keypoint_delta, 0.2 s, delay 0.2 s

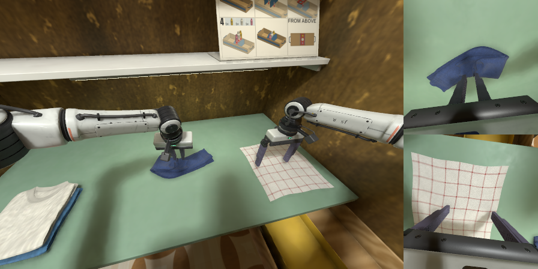R 313 464 394, 0 100 -1, -98 0 -18, 128. L -101 446 402, -3 95 33, -100 -1 -6, 24. Base. Camera 611, 0 62 78, 100 0 0

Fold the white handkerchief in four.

R500500500504500501495500499 L423476510482507491549507454 B500500500
